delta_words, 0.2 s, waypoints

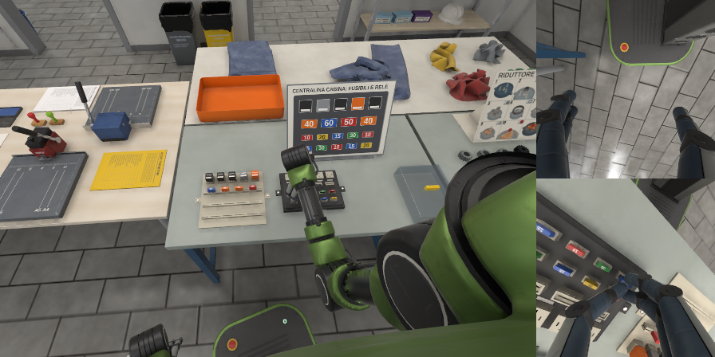R 99 794 451, -14 97 -19, -67 -23 -71, 0, tips 0 -6 144, 12 7 147, -12 1 144. L -272 935 -69, -4 100 3, 24 4 -97, 126, tips 0 75 145, 12 -74 147, -12 -74 147. Base. Head -21 56. Camera 1655, 0 83 56, 100 0 0

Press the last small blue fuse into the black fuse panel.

R down 2 tipaway 0t500512494i500485493m500494497 L right 0 E500500
